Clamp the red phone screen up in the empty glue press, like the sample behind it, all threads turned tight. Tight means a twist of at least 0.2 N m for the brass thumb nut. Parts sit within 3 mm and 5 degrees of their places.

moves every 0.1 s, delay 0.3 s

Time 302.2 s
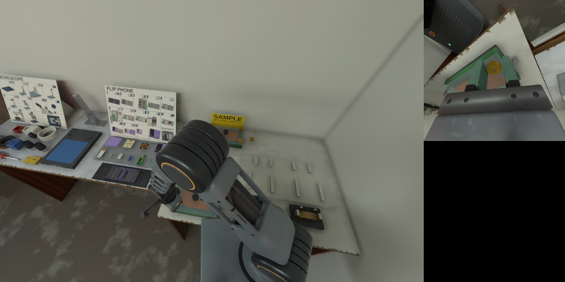C551 R455684312500600500413500549032e491560291

R500499500500441501500
R500499500500441501500
R500500500500441500500
R500500500500441500500
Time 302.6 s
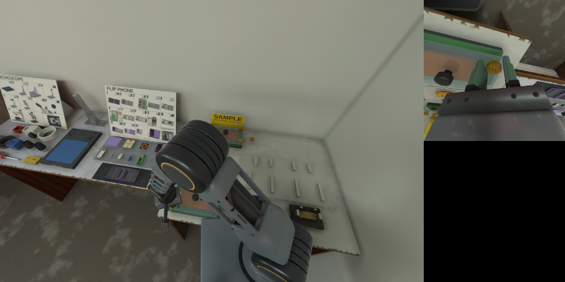C551 R455684312500600500407500463032e491560291

R500500500499442500500
R501500500499442500500
R501500500500441500500
R500500500500442500500
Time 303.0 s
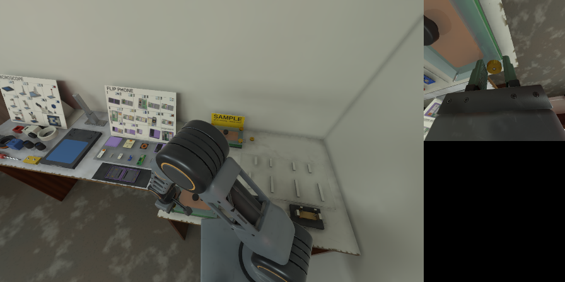C551 R455684312500600500471500404032e491560291

R500500500500442500500
R500500500499441501500
R500500500499441501500
R500500500500442500500
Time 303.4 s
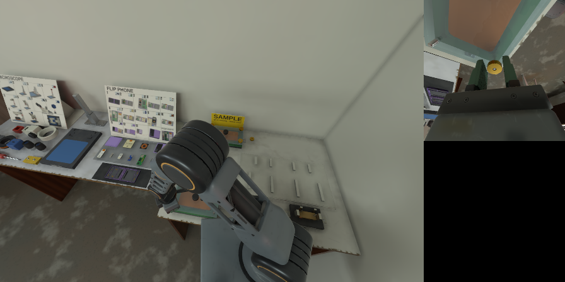C550 R455684312500600500556500417032e491560291

R500500500500442500500
R500500500500441500500
R500500500500441501500
R500500500499445501488
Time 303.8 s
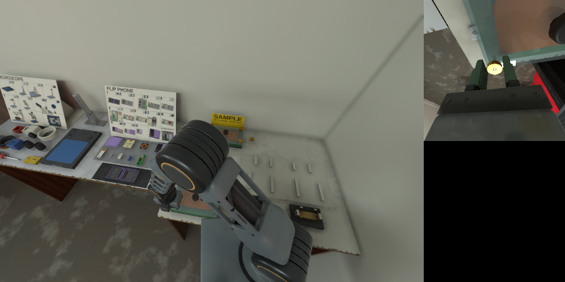C551 R455684312500600500600500492032e491560291

R500500500500467500500
R501500500500488500500
hold
hold
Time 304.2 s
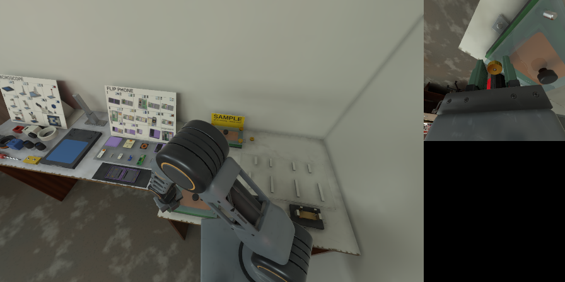C551 R455684312500600500574500568032e491560291

hold
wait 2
R500500500500525500500
R500500500500550500500
R500500500500558499500
